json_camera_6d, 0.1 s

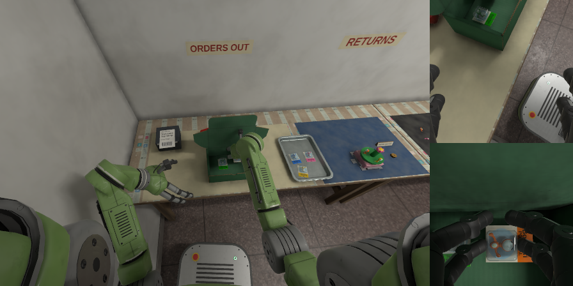R 110 50 831, -4 16 99, 99 -8 6, 11, tips 18 -16 144, 18 12 143, -18 24 146, -18 -24 146. L -135 140 628, 51 21 83, 48 73 -48, 126, tips 18 74 147, 18 -74 147, -18 -74 147, -18 74 147. Base. Camera 1562, 0 -59 -81
{"right": {"position": [0.110, 0.050, 0.831], "rotation": [-0.091, -0.984, 0.153, 0.995, -0.083, 0.058], "gripper": 0.011, "thumb": [0.018, -0.016, 0.144], "index": [0.018, 0.012, 0.143], "middle": [-0.018, 0.024, 0.146], "ring": [-0.018, -0.024, 0.146]}, "left": {"position": [-0.135, 0.140, 0.628], "rotation": [0.713, -0.645, -0.276, 0.477, 0.734, -0.483], "gripper": 0.126, "thumb": [0.018, 0.074, 0.147], "index": [0.018, -0.074, 0.147], "middle": [-0.018, -0.074, 0.147], "ring": [-0.018, 0.074, 0.147]}, "base": [0.000, 0.000, 0.000]}

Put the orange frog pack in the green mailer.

{"right": {"position": [0.111, 0.068, 0.854], "rotation": [-0.093, -0.985, 0.147, 0.995, -0.085, 0.059], "gripper": 0.012, "thumb": [0.018, -0.015, 0.144], "index": [0.018, 0.013, 0.143], "middle": [-0.018, 0.012, 0.142], "ring": [-0.018, -0.011, 0.143]}, "left": {"position": [-0.135, 0.140, 0.628], "rotation": [0.713, -0.645, -0.276, 0.477, 0.734, -0.483], "gripper": 0.126, "thumb": [0.018, 0.074, 0.147], "index": [0.018, -0.074, 0.147], "middle": [-0.018, -0.074, 0.147], "ring": [-0.018, 0.074, 0.147]}, "base": [0.000, 0.000, 0.000]}
